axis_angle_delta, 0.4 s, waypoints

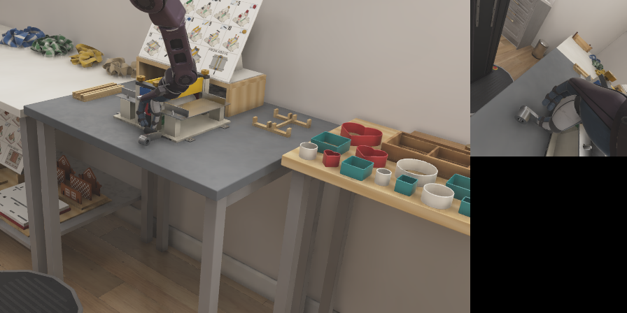R 363 -279 874, -6 3 -100, -1 100 3, 20, tips 13 23 105, 20 56 105, 6 56 106, -8 34 56, -18 33 50. Base. Camera -628 -1287 1415, 75 53 -40, 61 -79 8

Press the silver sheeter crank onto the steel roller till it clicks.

position: 0.0 -0.1 -3.7; rotation: -0.50 -0.07 -0.86 1.0; gripper: 2.0; thumb: 0.0 0.0 0.0; index: 0.0 0.0 0.0; middle: 0.0 0.0 0.0; ring: 0.0 0.0 0.0; little: 0.0 0.0 0.0
base: 0.0 0.0 0.0
